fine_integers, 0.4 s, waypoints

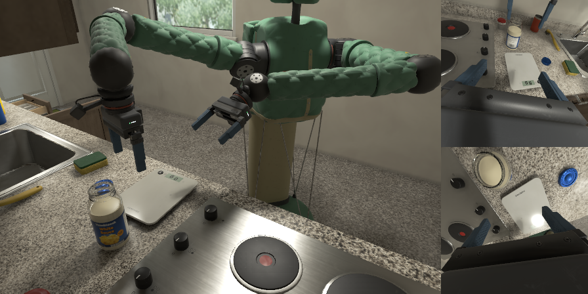R 740 -699 193, 1 0 -100, -86 -51 -1, 110. L 637 -489 186, 46 -78 -42, -86 -50 0, 110. Camera 1392 -593 556, -86 16 -48, 19 98 -2
73964,-69930,19301,-27229,15523,-140,11000,63681,-48875,18562,19684,-11313,12619,11000

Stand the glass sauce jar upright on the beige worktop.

67139,-67380,20901,-27191,15538,-26,11000,63807,-48884,18492,19700,-11303,12581,11000
